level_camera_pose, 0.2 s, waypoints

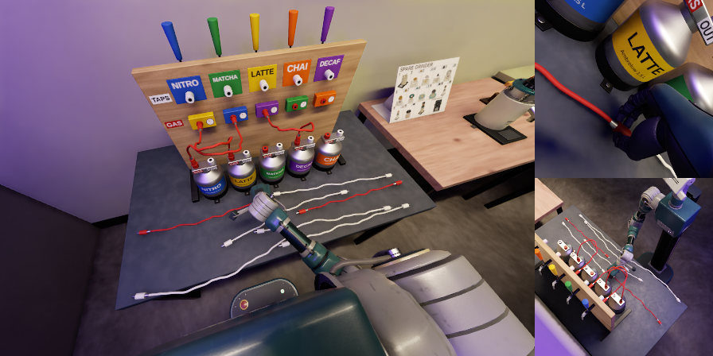R -28 693 346, 17 98 10, -31 -4 95, 12, tips 15 35 123, 23 62 125, 6 62 124, -10 42 59, -22 40 53. Base. Head -16 56. Camera 719, 0 83 56, 100 0 0
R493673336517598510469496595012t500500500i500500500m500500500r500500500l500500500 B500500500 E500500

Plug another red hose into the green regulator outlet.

R494667337516598510468496595000t502525489i498488496m500487494r500501499 B500501500
